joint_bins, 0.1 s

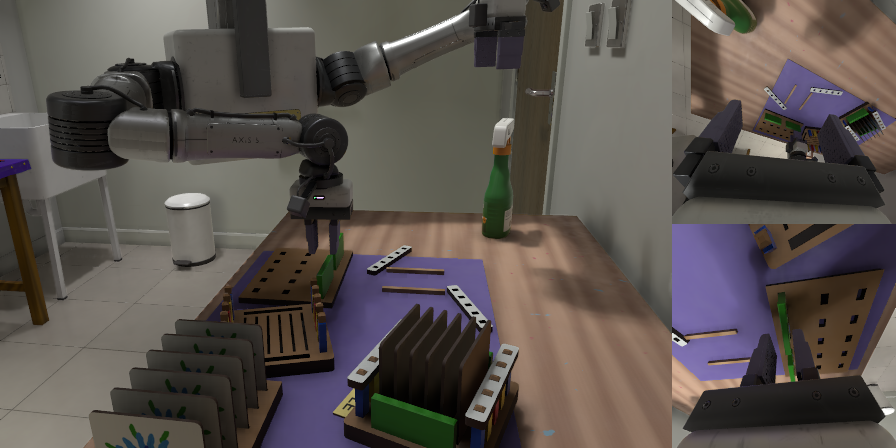R joints 87 19 -96 104 86 -84 117, 462 -4 103, 0 0 -100, -52 -85 0, 24. L joints 131 60 -107 105 114 -103 -63, 450 340 378, 0 0 -100, 95 -31 0, 94. Torso joints 366. Base. Camera 1218 -312 413, -87 38 -32, 41 91 -3

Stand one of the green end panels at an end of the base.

126 127 127 128 126 129 130 64 128 128 128 128 128 128 128 255 128 128 128 128
